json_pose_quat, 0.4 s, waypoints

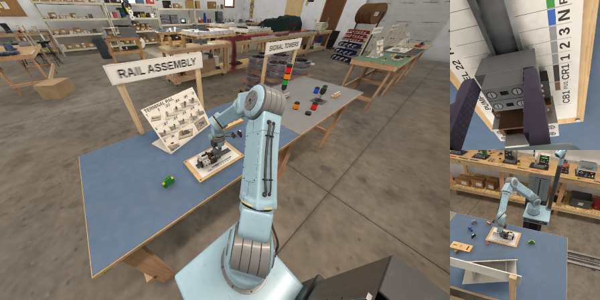R 521 -236 932, 0 0 -100, -100 0 0, 44. Base. Camera 5 133 1522, 58 -46 -67, -62 -78 0
{"arm": {"position": [0.521, -0.236, 0.932], "rotation": [0.002, -0.708, 0.706, 0.001], "gripper": 0.044}, "base": [0.000, 0.000, 0.000]}

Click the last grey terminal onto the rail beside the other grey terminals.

{"arm": {"position": [0.520, -0.236, 0.965], "rotation": [0.001, -0.708, 0.706, 0.001]}}
